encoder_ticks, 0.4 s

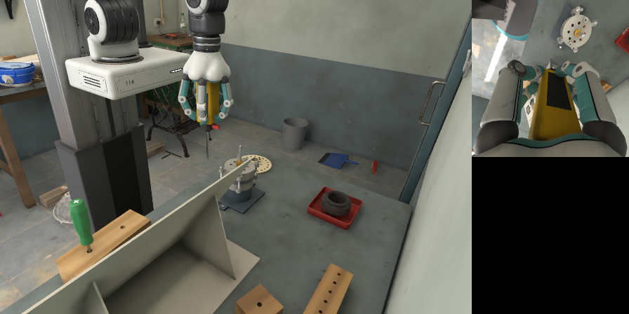R joints 6 4 133 -1 42 22, 425 -38 1135, 0 -1 -100, 89 -46 0, 39, tips 0 -29 146, 26 -8 146, 17 22 146, -15 22 146, -27 -9 146. Torso joints 844. Base. Camera 852 -571 1408, -46 73 -50, 83 55 4
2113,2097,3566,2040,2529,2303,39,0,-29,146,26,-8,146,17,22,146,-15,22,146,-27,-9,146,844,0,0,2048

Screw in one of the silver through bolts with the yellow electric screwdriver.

2029,2144,3559,2046,2487,2383,25,0,2,128,-12,4,118,-8,-13,115,10,-11,116,10,9,119,844,0,0,2048
